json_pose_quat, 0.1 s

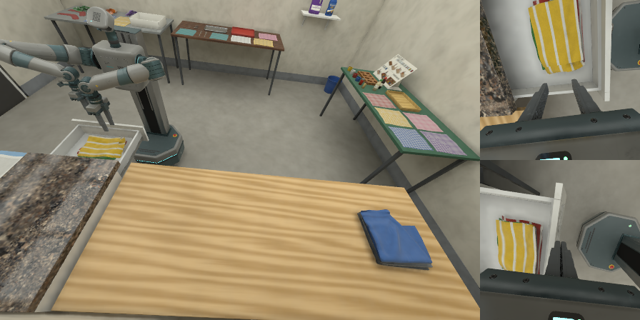R 415 -126 882, 13 1 -99, -99 -6 -13, 2. L 580 122 942, 8 0 -100, -99 -6 -8, 56. Base. Camera 1371 934 1752, -63 3 -77, -9 99 11
{"right": {"position": [0.415, -0.126, 0.882], "rotation": [0.048, -0.725, 0.685, -0.044], "gripper": 0.002}, "left": {"position": [0.580, 0.122, 0.942], "rotation": [0.028, -0.726, 0.686, -0.031], "gripper": 0.056}, "base": [0.000, 0.000, 0.000]}

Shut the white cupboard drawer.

{"right": {"position": [0.406, -0.122, 0.846], "rotation": [0.047, -0.725, 0.685, -0.042], "gripper": 0.001}, "left": {"position": [0.580, 0.122, 0.941]}}
